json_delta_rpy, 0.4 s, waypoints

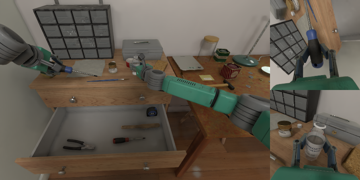R 765 -38 383, 91 37 -16, 38 -93 0, 41. L 602 295 471, 70 -5 -71, -69 22 -69, 33. Base. Camera 129 -4 745, 75 -4 -66, -5 -100 0

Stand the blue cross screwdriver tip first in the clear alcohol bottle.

{"right": {"position": {"x": -0.1, "y": -0.2, "z": 0.1}, "rotation": {"roll": 0.0, "pitch": -0.1, "yaw": 0.0}, "grip": 0.34}, "left": {"position": {"x": 39.8, "y": -52.1, "z": 67.4}, "rotation": {"roll": 14.2, "pitch": -9.8, "yaw": -19.6}, "grip": 0.21}, "base": {"forward": -0.1, "left": -0.1, "turn_left": 0.0}}
